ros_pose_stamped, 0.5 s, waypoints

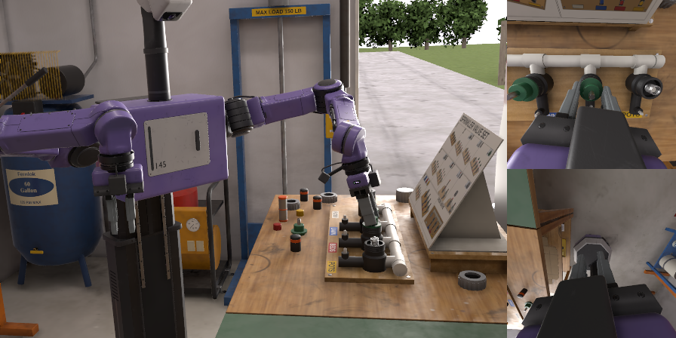R 390 -310 186, 0 0 -100, -50 -86 0, 23. L 541 299 91, 24 14 -96, 51 -86 0, 41. Base. Camera 1395 -799 553, -75 62 -23, 65 76 -4
right_pose: {position: {x: 0.3897, y: -0.3100, z: 0.1865}, orientation: {x: 0.965, y: -0.261, z: 0.001, w: 0.000}}
right_gripper: {position: 0.0232}
left_pose: {position: {x: 0.5406, y: 0.2992, z: 0.0906}, orientation: {x: -0.955, y: -0.262, z: -0.134, w: 0.038}}
left_gripper: {position: 0.0414}
base: {forward: 0.0000, left: 0.0000, turn_left: 0.000}

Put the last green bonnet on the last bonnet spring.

right_pose: {position: {x: 0.3899, y: -0.3100, z: 0.1865}, orientation: {x: 0.963, y: -0.268, z: 0.005, w: 0.002}}
left_pose: {position: {x: 0.5172, y: 0.3012, z: 0.1477}, orientation: {x: -0.955, y: -0.262, z: -0.134, w: 0.036}}
